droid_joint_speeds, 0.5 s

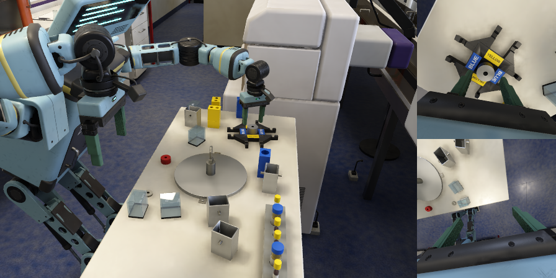R joints 23 123 29 105 129 -100 29, 381 -398 337, 0 0 -100, 0 -100 0, 110. L joints 122 30 -100 59 98 -86 -32, 652 276 70, 0 0 -100, -87 -50 0, 60. Torso joints 398. Base. Camera 695 -970 727, -15 84 -52, 98 18 1

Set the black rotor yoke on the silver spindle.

[0.00, 0.00, 0.00, 0.00, 0.00, 0.00, 0.00, 0.00, -0.11, -0.02, 0.00, -0.02, -0.07, 0.10, 0.00, 0.45, 0.000, 0.000, 0.000, 0.000]
